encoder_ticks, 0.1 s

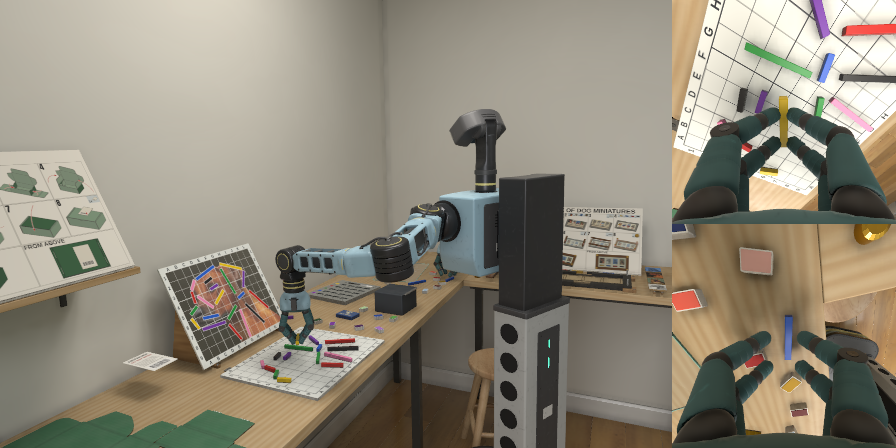R joints 66 56 -75 82 -102 83 12, 520 -348 36, 0 0 -100, -97 -23 0, 26, tips 19 -21 131, 19 21 132, -19 20 131, -19 -20 131. L joints 104 124 -108 108 -99 86 -140, 231 579 74, 0 -2 -100, -57 -82 1, 5, tips 19 10 130, 19 -11 130, -19 -10 130, -19 11 131. Torso joints 653. Base. Camera -922 1249 585, 81 -57 -15, -58 -81 -4
2803,2687,1194,2980,885,2997,2181,26,19,-21,131,19,21,132,-19,20,131,-19,-20,131,3228,3462,815,3276,927,3027,456,5,19,10,130,19,-11,130,-19,-10,130,-19,11,131,653,0,0,2048

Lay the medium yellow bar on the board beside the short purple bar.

2803,2687,1194,2980,885,2997,2181,26,19,-21,131,19,21,131,-19,20,131,-19,-20,131,3215,3452,756,3241,907,2951,447,0,18,6,128,20,-5,128,-19,-3,127,-19,4,128,653,0,0,2048
